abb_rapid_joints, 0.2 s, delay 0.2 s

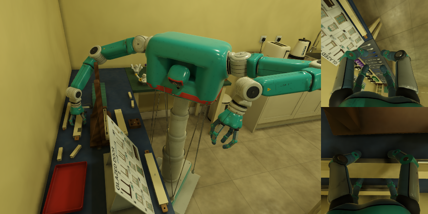R joints 16 72 -51 77 78 -53 8, 326 -579 775, 0 -1 -100, 100 -4 0, 80, tips 0 -47 123, 46 0 123, 0 47 123, -47 0 123. L joints 80 88 -77 129 88 -63 32, 410 301 1108, 29 -15 -95, -83 45 -33, 42, tips 0 27 123, 27 0 123, 0 -28 123, -28 0 123. Torso joints 555. Base. Camera 992 320 1585, -76 -35 -55, -46 88 7
T_ROB_R: MoveAbsJ [15.7,71.9,-50.6,76.5,78.0,-53.0,7.8], vmax, fine, tool0;
T_ROB_R: g_MoveTo 80.4;
T_ROB_R: Set_thumb [0.0,-46.8,123.2];
T_ROB_R: Set_index [46.5,0.0,123.0];
T_ROB_R: Set_middle [0.0,47.0,122.8];
T_ROB_R: Set_ring [-46.9,0.0,122.7];
T_ROB_L: MoveAbsJ [79.8,88.2,-77.5,128.7,88.2,-63.3,31.8], vmax, fine, tool0;
T_ROB_L: g_MoveTo 41.9;
T_ROB_L: Set_thumb [0.0,27.5,123.1];
T_ROB_L: Set_index [27.5,0.0,123.2];
T_ROB_L: Set_middle [0.0,-27.8,123.4];
T_ROB_L: Set_ring [-27.9,0.0,123.5];
Set_torso [555.1];
Set_base [0.0,0.0,0.0];

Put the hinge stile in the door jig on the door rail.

T_ROB_R: MoveAbsJ [15.7,71.9,-50.6,76.6,77.9,-52.9,7.9], vmax, fine, tool0;
T_ROB_R: g_MoveTo 67.2;
T_ROB_R: Set_thumb [0.0,-39.1,123.2];
T_ROB_R: Set_index [39.2,0.0,123.0];
T_ROB_R: Set_middle [0.0,39.7,122.9];
T_ROB_R: Set_ring [-39.6,0.0,122.8];
T_ROB_L: g_MoveTo 41.7;
T_ROB_L: Set_thumb [0.0,27.7,123.2];
T_ROB_L: Set_index [27.8,0.0,123.3];
T_ROB_L: Set_middle [0.0,-28.4,123.5];
T_ROB_L: Set_ring [-28.5,0.0,123.5];
Set_base [-0.2,0.0,0.0];
